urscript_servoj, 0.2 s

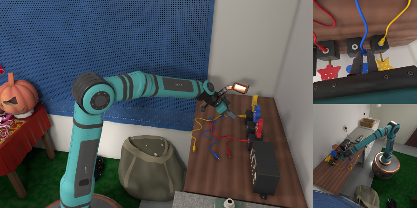R joints -21 13 101 -46 33 64, 880 206 96, 71 -14 -69, 20 98 1, 12. Base. Camera 287 -709 873, 18 81 -56, 97 -23 -3
servoj([-0.3584, 0.2222, 1.7574, -0.7976, 0.5758, 1.1195])
rq_move(228)
set_base([0.000, 0.000, 0.0000])

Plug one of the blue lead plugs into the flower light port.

servoj([-0.3590, 0.2516, 1.7198, -0.8546, 0.7111, 1.2927])
rq_move(255)
